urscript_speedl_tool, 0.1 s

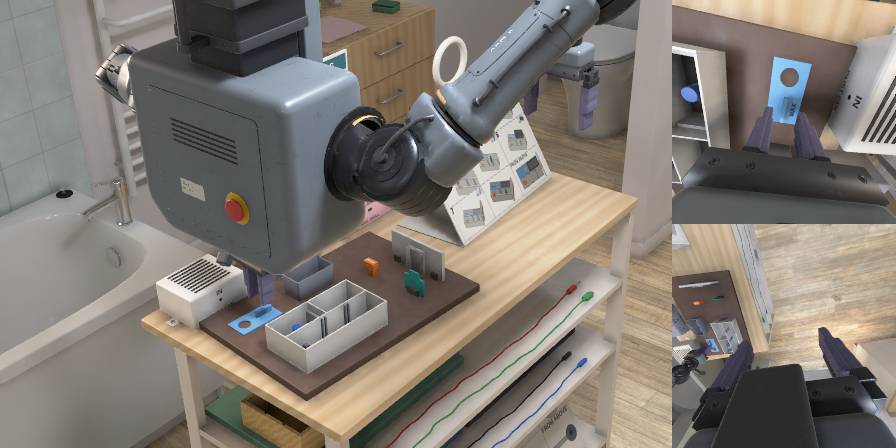R 328 674 1508, 0 100 0, 74 0 -67, 94. L -221 1128 1694, 0 100 0, -68 0 73, 32. Base. Camera 1203, -3 50 87, 100 6 0

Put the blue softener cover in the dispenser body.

speedl(in_tool([0.000, 0.000, 0.000, 0.00, 0.00, 0.00]), a=5) # right
rq_move(0) # right
speedl(in_tool([0.000, 0.001, 0.095, 0.00, 0.00, -0.03]), a=5) # left
rq_move(190) # left
set_base([0.000, 0.000, 0.00])
